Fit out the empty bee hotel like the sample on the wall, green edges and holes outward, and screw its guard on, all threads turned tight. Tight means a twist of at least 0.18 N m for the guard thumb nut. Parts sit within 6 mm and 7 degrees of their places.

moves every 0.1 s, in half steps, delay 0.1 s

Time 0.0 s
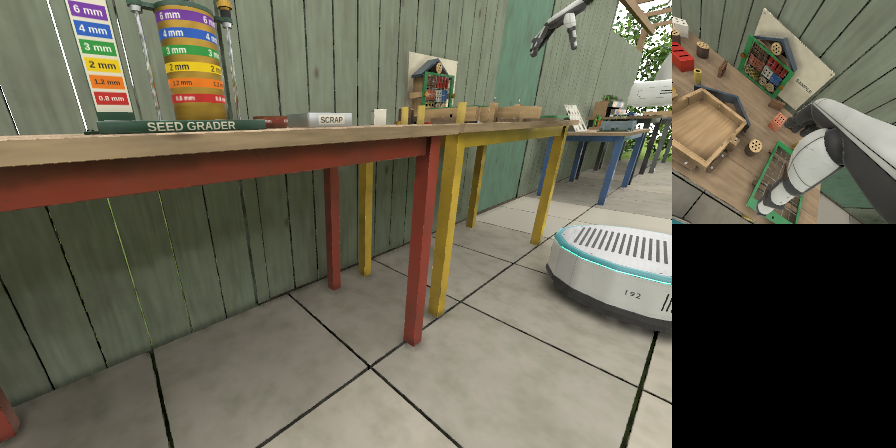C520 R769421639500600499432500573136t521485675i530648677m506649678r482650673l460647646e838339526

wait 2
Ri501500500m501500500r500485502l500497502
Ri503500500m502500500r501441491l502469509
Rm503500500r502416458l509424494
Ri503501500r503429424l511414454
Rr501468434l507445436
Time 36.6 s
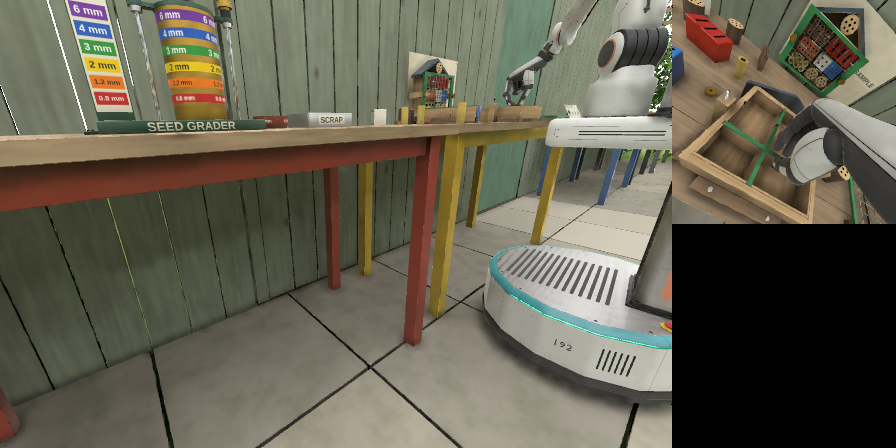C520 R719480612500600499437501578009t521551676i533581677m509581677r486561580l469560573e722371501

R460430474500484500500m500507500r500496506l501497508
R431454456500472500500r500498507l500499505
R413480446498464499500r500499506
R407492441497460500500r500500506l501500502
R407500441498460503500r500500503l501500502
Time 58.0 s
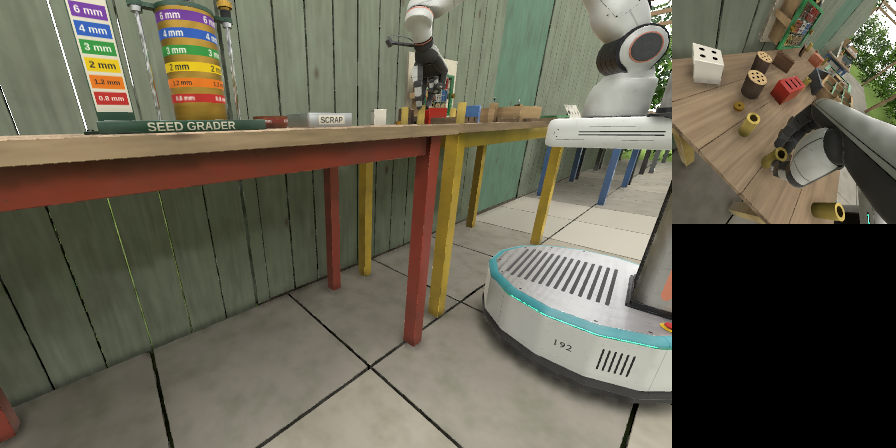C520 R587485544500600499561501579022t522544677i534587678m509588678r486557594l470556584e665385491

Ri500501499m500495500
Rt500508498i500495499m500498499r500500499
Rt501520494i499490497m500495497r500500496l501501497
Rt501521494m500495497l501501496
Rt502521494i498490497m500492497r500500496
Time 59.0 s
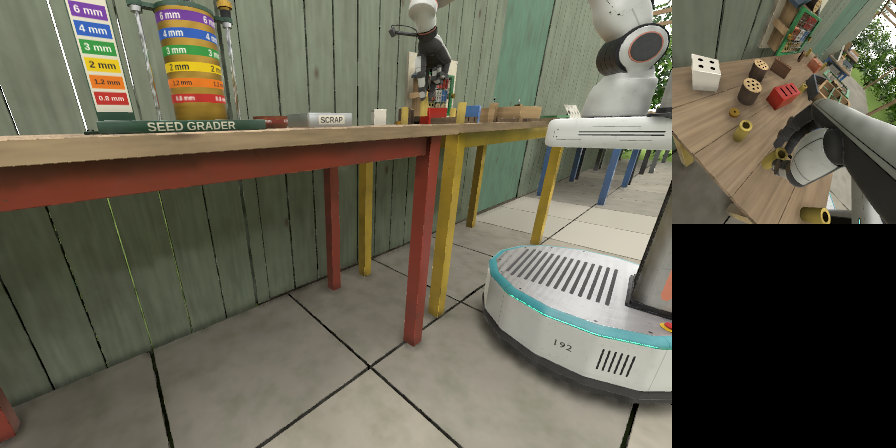C520 R591475545500600499558501582018t521547676i534585678m508586677r486557586l470558577e670382491

R593448534500472500500t504525492i497486496m500489496r500501496l500501497
R601464537501472498500t505528490i497485495m500488495r500501497l500501497
R604476539501470498500t504529490i497484495r499501497
R603484538501470498500i497484494m499487494r499502498
R607488539503470500500l500500499
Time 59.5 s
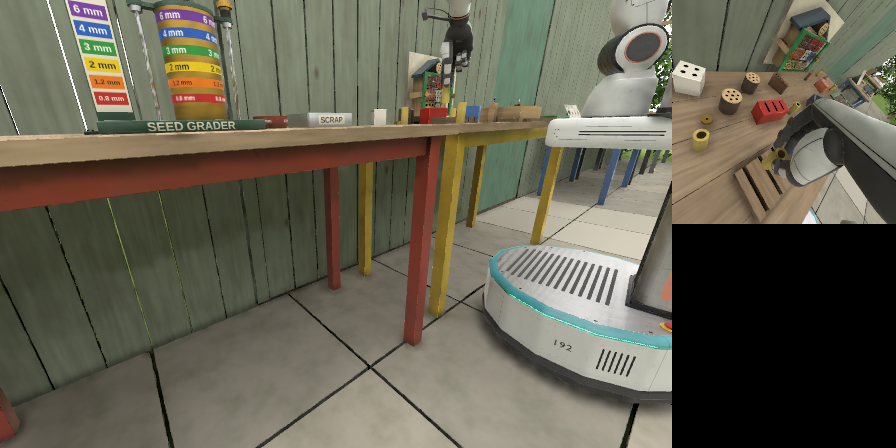C520 R616465555500600498534502594017t521547676i534585678m509586677r486559581l469559573e698370486

R606492538503470500500
R606496541501468498500r500502499
R608498542501468498500
R609498540503470500500
R606498538503472500500
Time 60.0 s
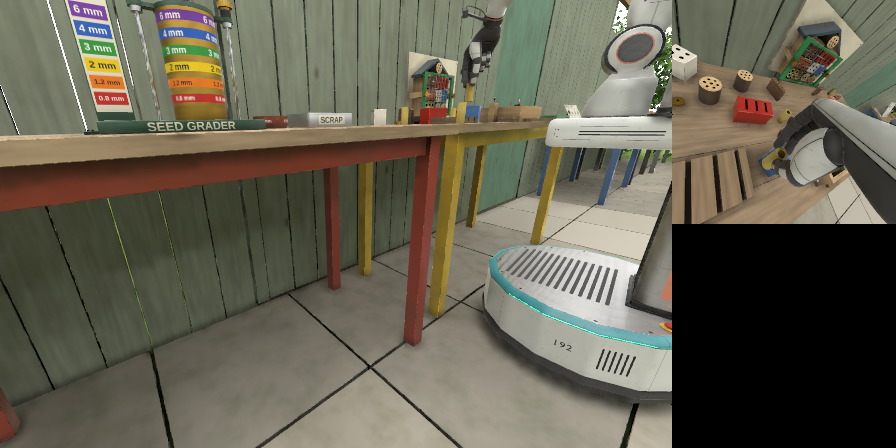C520 R644464566499600498504502600017t521547676i534585678m508585677r486561579l469559572e723368473

R600498539503472500500
R592500536501474498500
R583500532501476498500
R575500529501480498500
R574498528501480498500
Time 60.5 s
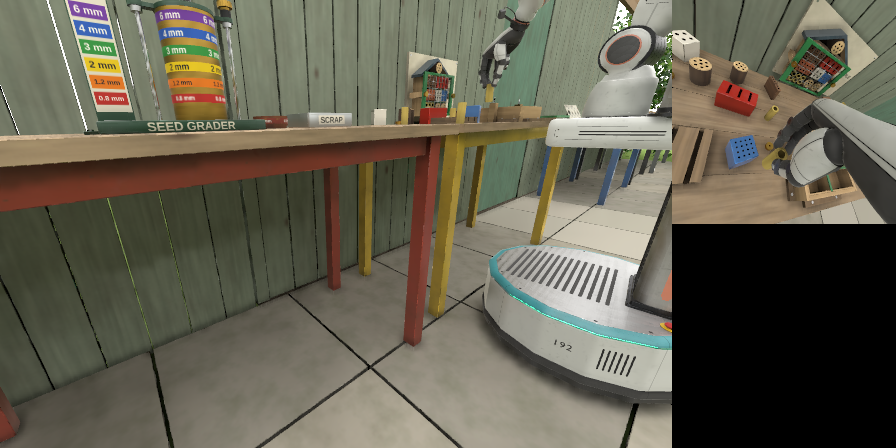C520 R669464575499600498479501598017t521547676i534585678m508585677r486561579l469559572e728371458

R568500526501480498500
R568500526501480498500
R568502526501482498500
R572502526501480498500
R572500526501478498500
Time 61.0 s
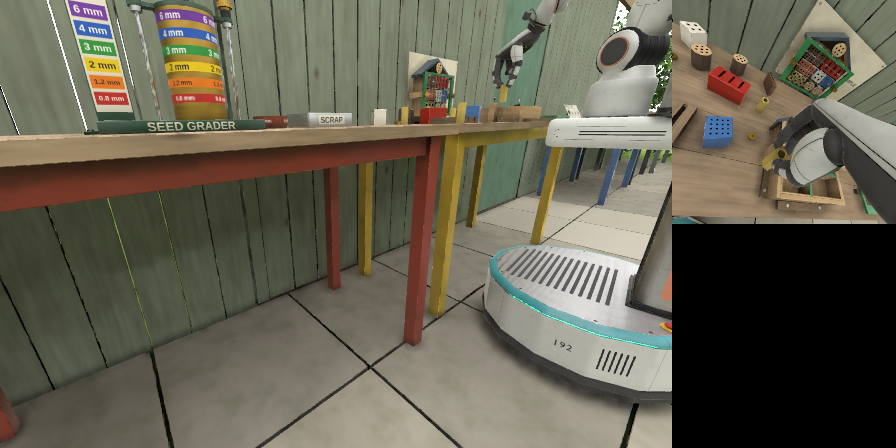C520 R687464582499600499461500592017t521547676i534585678m508585677r486561579l469559572e720371456

R577502530501476498500
R583506532500476497500t505529490i496483494m500488495
R577508530500478497500
R560510523500482500500
R540508513500488500500
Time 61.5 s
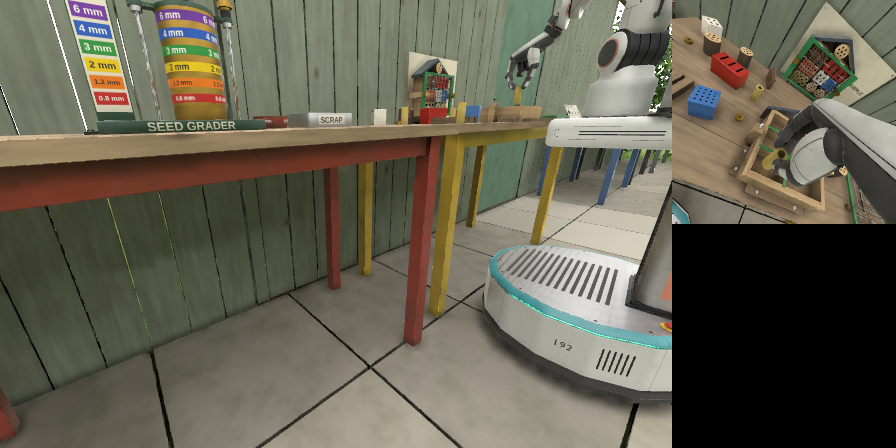C520 R707465590499600500443500582017t521547676i533585678m508585677r486561579l469559572e715368469

hold
hold
hold
hold
hold
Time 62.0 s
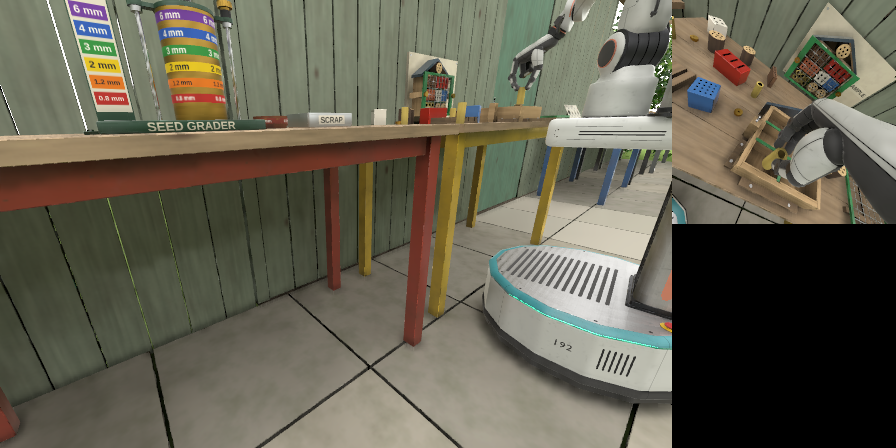C520 R711466591499600500440500580017t521547676i533585678m508585677r486561579l469559572e715368473

hold
R498500499500498500500
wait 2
R500512500498500503500
R500524500496500509500
R503540500
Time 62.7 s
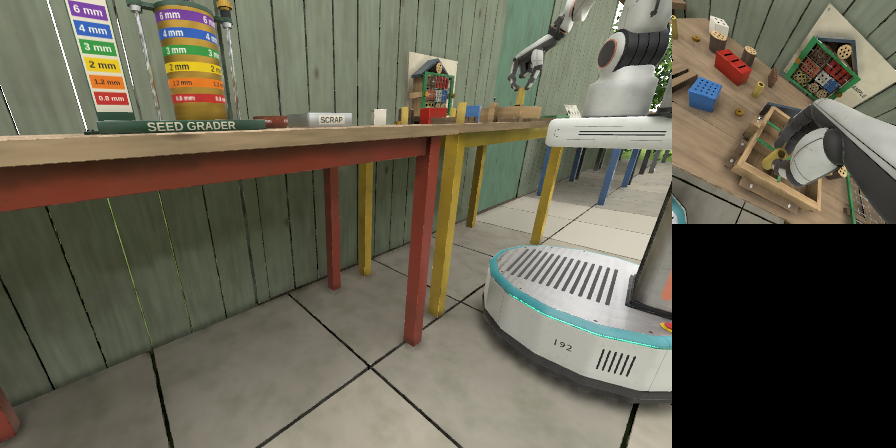C520 R710467591498600499439500579017t521547676i533585678m508585677r486561579l469559572e715368474

R503548495
R503550492
R503544495
R502534497
R501522498
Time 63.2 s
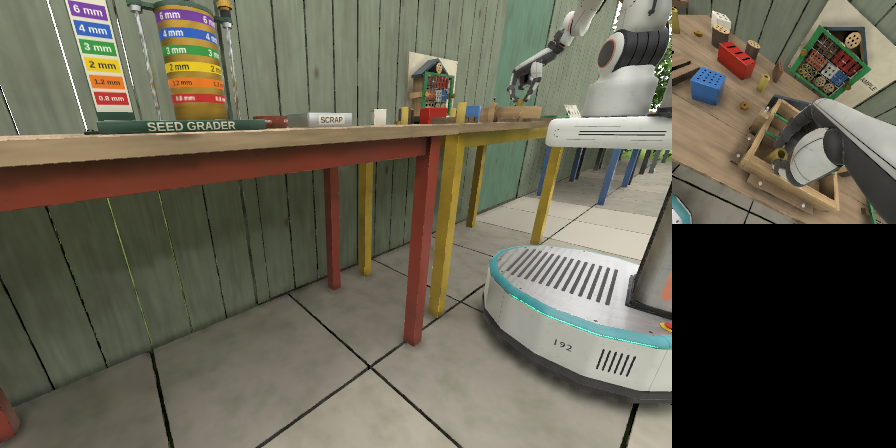C520 R711479590495600497439499579017t521547676i533585678m508585677r486561579l469559572e717368480

hold
hold
hold
Rt502515496i499491497m500494498
Rt501500500i500499500m500499500
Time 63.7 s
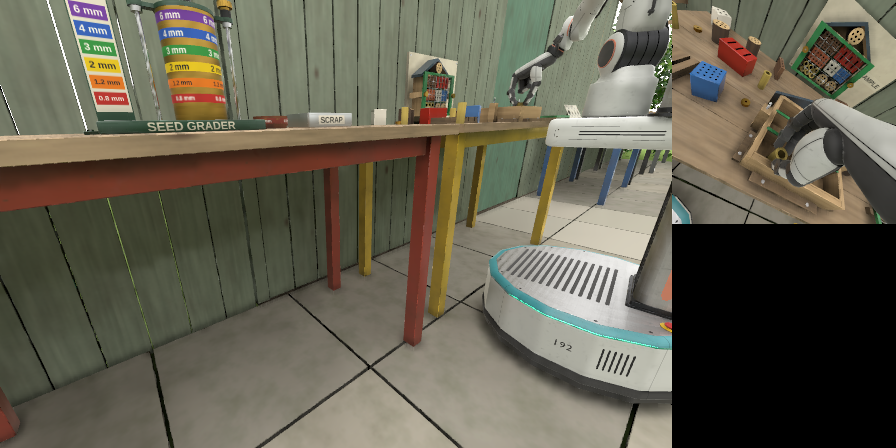C520 R711482590495600498439499579017t521547676i533585678m508585677r486561579l469559572e717368482

R500500497t500499500i500501500m500501500
R500494497t500498500i499502500m500502500
R500476500t500498500i499502500m500502500
R496456499t500498500i500502500m500503500
R477440494500506500500t500493500i500509500m500508500r500498505l501498504
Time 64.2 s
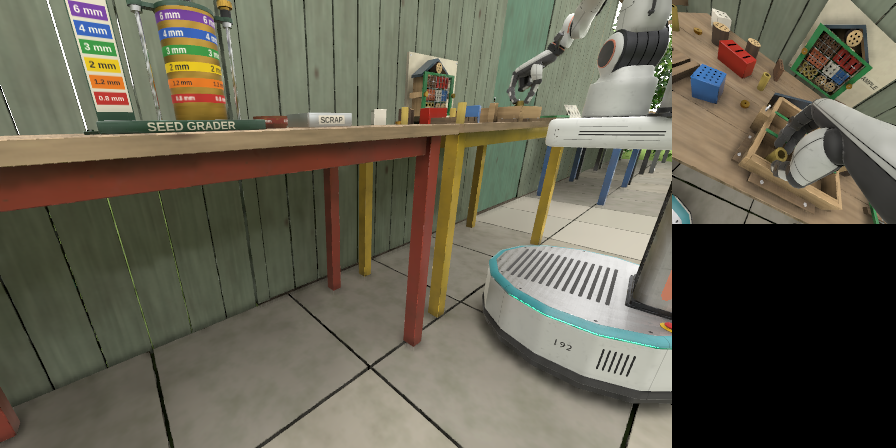C520 R711478590495600498439498580024t521543677i533588679m508588678r486561579l469559572e717368480

R453438487500514500500t500492500i500509500m500509500
R429448479501520498500r500497510l501497508
R414464476501524498500r500499506l500499505
R416478477500524500500i501501499r500500505l500499503
R423488480500522500500r500500503l501500502
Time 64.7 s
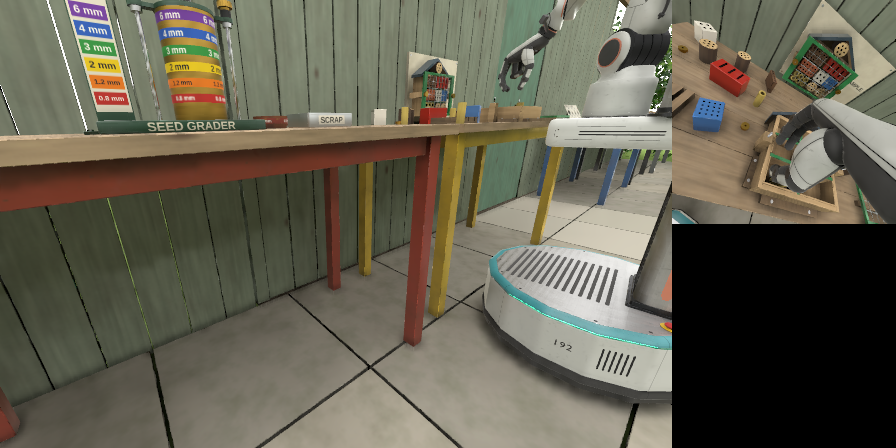C520 R695466586496600499453499588041t521535677i533597679m508597678r486558589l469556580e715369464

R429494482502520501500r500500503l501500502
R431494480502520501500r500500503l501500502
R433496480500520503500r500499502l500500503
R433498480500520503500
R435500478500520500500r500499501l501500502
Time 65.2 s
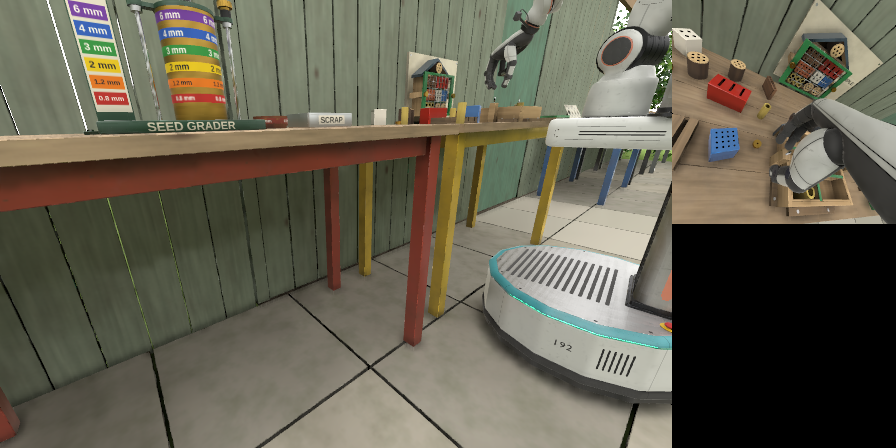C520 R676464581496600500471499596041t521535677i534598678m508597678r486558593l469556583e722371456

R432498474500520500500
R434498473499520502500
R431498466499522502500
R425500457500526500500
R419500445500530500500
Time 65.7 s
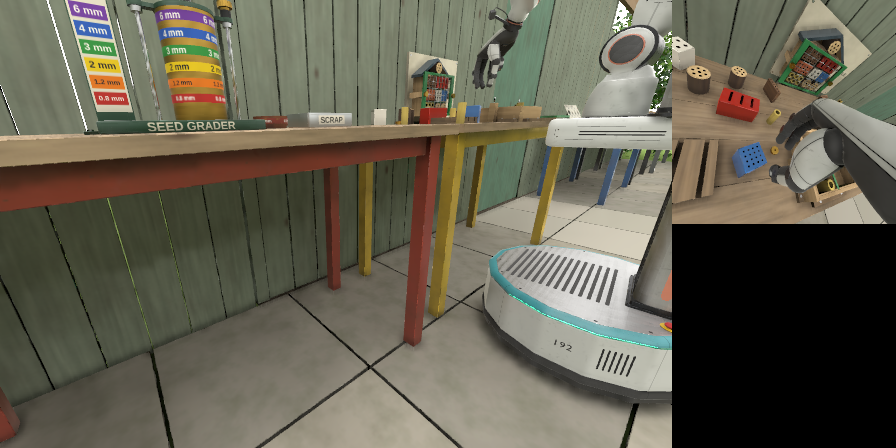C520 R658464572497600500491499600041t521535677i534598678m508597678r486557594l470556585e729370461

R417500434500532500500
R420500426497532500500
R426500421497530500500
R432502415496530499500
R439502410494530501500
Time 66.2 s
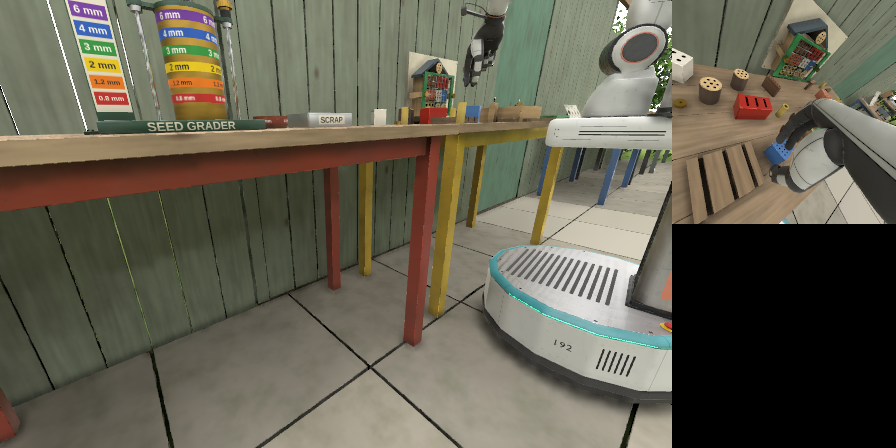C520 R637464553499600503520497598041t521535677i534598678m508597678r486557594l470556585e725368474

R444504406494530501500
R450506408493528500500
R453510410493528500500
R456516413493526500500
R457524416494526498500
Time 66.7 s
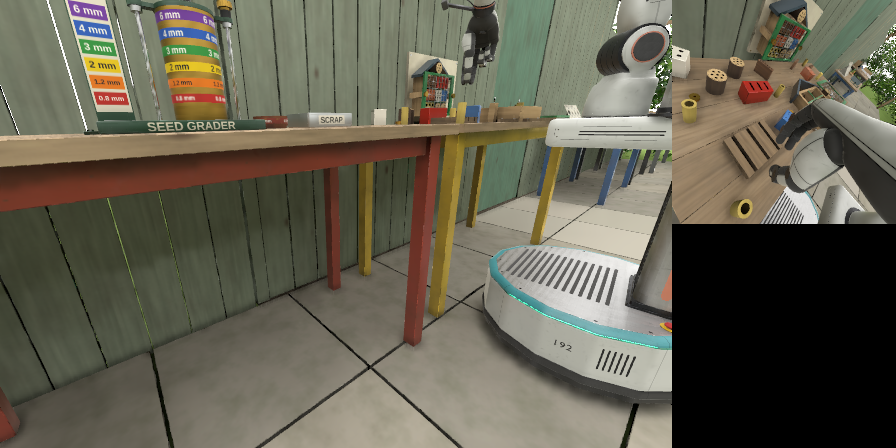C520 R622465529499600502546498589041t521535677i534598678m508597678r486557594l470556585e710368480

R462534426494522498500
R469544439493518500500
R481552462494512501500
R491544481494506501500
R499524494
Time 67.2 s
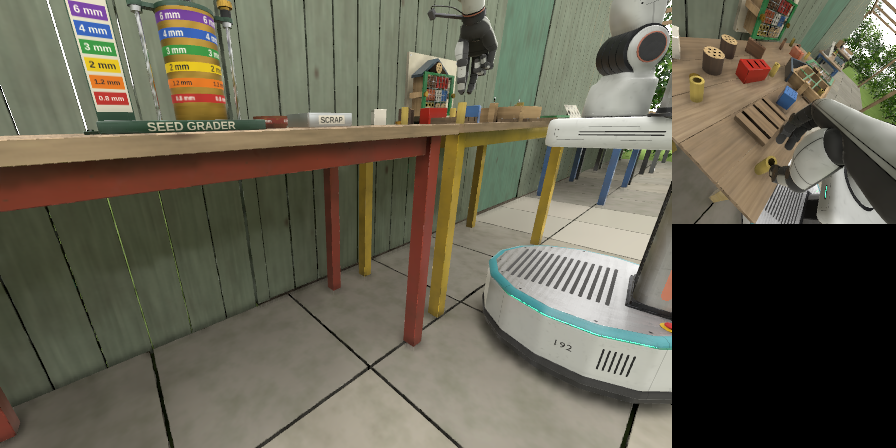C520 R614476513501600501560499580041t521535677i534598678m508597678r486557594l470556585e693371479

hold
hold
hold
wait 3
R503498502
hold
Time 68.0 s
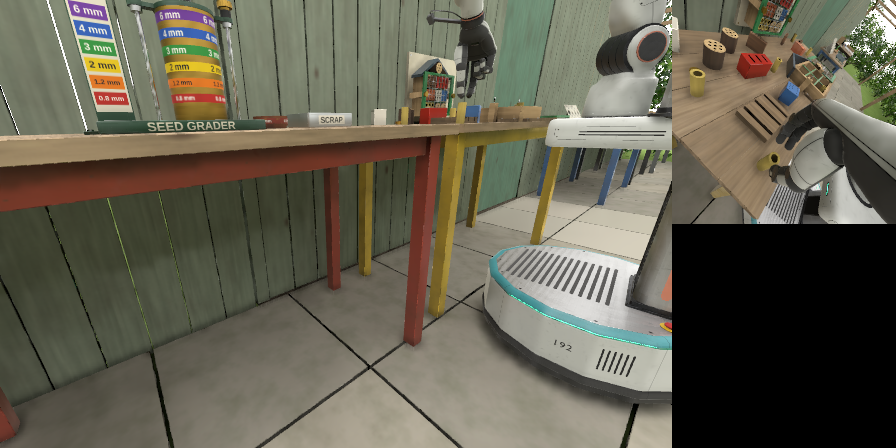C520 R613477512500600499561500579041t521535677i534598678m508597678r486557594l470556585e691371479

hold
hold
R503516500500502500500
R504530498
R503536500
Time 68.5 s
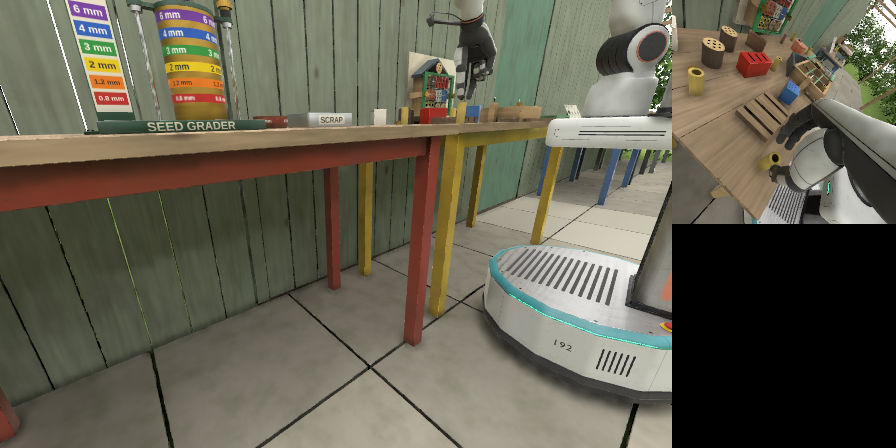C520 R614480512501600499561500579041t521535677i534598678m508597678r486557594l470556585e691371480

R502528501
R503516502
hold
hold
hold
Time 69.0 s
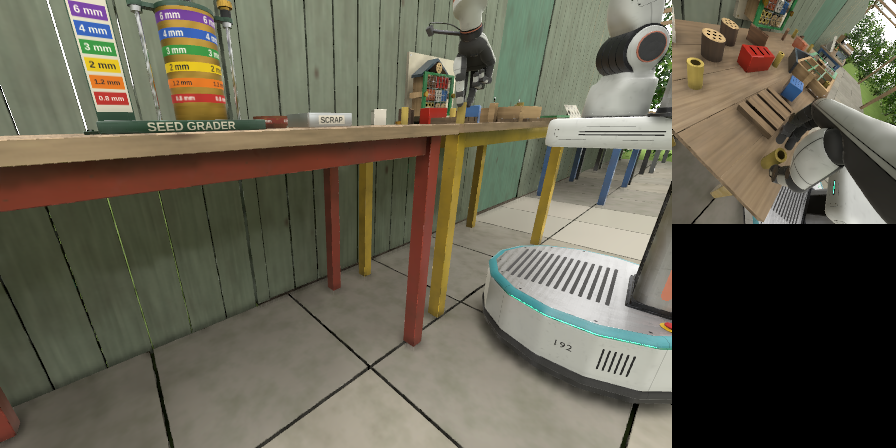C520 R614485512501600499562500579041t521535677i534598678m508597678r486557594l470556585e688372480

Rt500503500i500498500m501497500
Rt500505500i500496500m501495500
Rt500505500m500495500
Rt500505500i500496500m500495500
Rt500504500i500496500m500495500
Rt500504500i500496500m500495500
